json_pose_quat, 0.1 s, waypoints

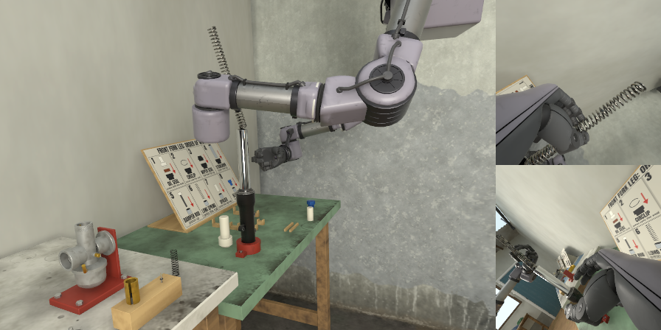R 448 -60 229, -37 93 0, 93 37 0, 44, tips 15 17 124, 23 76 126, 5 76 125, -11 40 66, -27 37 60. L 483 201 465, -31 -87 38, -94 34 -1, 16, tips 15 -29 124, 22 -60 126, 5 -60 125, -12 -43 56, -28 -40 51. Base. Camera 151 1060 415, 31 -93 -18, -95 -31 -6
{"right": {"position": [0.448, -0.060, 0.229], "rotation": [0.583, -0.398, -0.586, -0.398], "gripper": 0.044, "thumb": [0.015, 0.017, 0.124], "index": [0.023, 0.076, 0.126], "middle": [0.005, 0.076, 0.125], "ring": [-0.011, 0.040, 0.066], "little": [-0.027, 0.037, 0.060]}, "left": {"position": [0.483, 0.201, 0.465], "rotation": [0.678, 0.316, -0.456, 0.482], "gripper": 0.016, "thumb": [0.015, -0.029, 0.124], "index": [0.022, -0.060, 0.126], "middle": [0.005, -0.060, 0.125], "ring": [-0.012, -0.043, 0.056], "little": [-0.028, -0.040, 0.051]}, "base": [0.000, 0.000, 0.000]}

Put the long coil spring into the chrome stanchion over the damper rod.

{"right": {"rotation": [0.587, -0.395, -0.586, -0.396], "gripper": 0.045, "middle": [0.005, 0.076, 0.126], "ring": [-0.012, 0.041, 0.065], "little": [-0.027, 0.037, 0.059]}, "left": {"position": [0.485, 0.205, 0.462], "rotation": [0.673, 0.312, -0.463, 0.485], "gripper": 0.001, "thumb": [0.018, -0.051, 0.117], "index": [0.021, -0.047, 0.121], "middle": [0.005, -0.052, 0.122], "little": [-0.027, -0.040, 0.051]}}
